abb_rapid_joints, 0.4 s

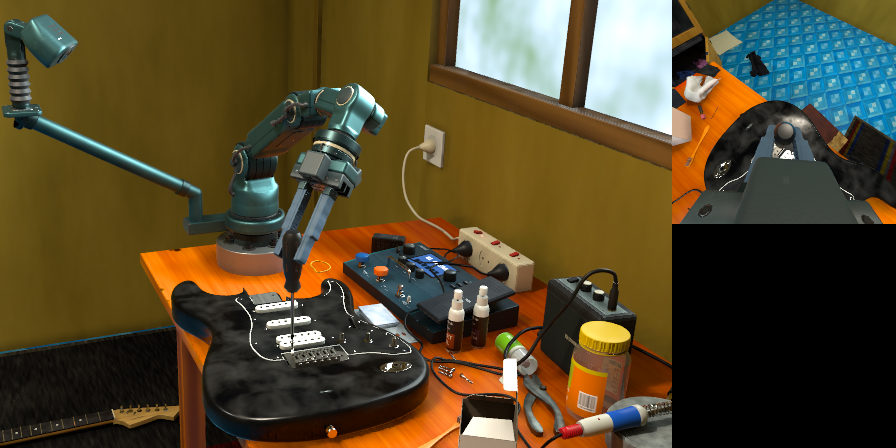R joints -9 49 40 -36 75 70, 459 -98 927, 34 -53 -78, -84 -55 0, 23. Camera 1474 -485 1359, -86 38 -34, 40 92 3
MoveAbsJ [-8.6,48.8,40.5,-36.3,75.5,69.8], vmax, fine, tool0;
g_MoveTo 23.1;

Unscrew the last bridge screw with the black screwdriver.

MoveAbsJ [-6.6,36.3,66.3,-36.4,56.5,66.3], vmax, fine, tool0;
g_MoveTo 0.0;
